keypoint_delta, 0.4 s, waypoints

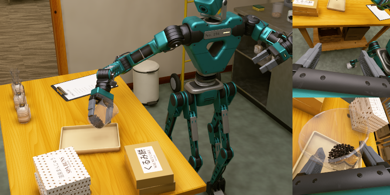R -208 890 1480, -6 57 -82, -67 -63 -39, 87. L 494 720 1639, -82 57 -7, -8 0 100, 94. Camera 1867, 0 47 88, 100 1 0

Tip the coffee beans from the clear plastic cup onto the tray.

R435509495419518521479495509
